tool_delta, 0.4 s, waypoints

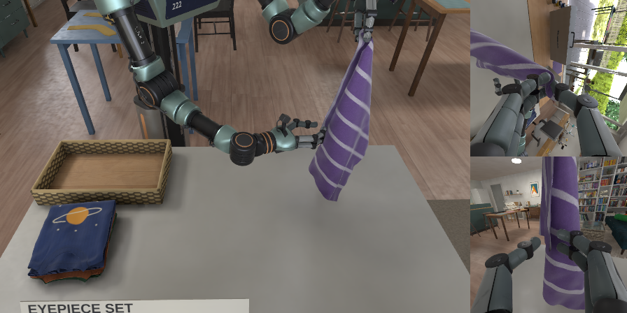R 238 580 783, 92 0 39, 39 0 -92, 24, tips 0 -21 145, 12 20 146, -12 20 146. L 320 321 810, -9 63 -77, -7 -78 -62, 0, tips 0 7 147, 12 -5 148, -12 -4 147. Base. Camera 872, 0 66 75, 100 0 0

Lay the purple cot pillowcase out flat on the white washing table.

R500499518500500500501t500500500i500500500m500499499 L500500500t500491497i500508497m500506497 B500500500
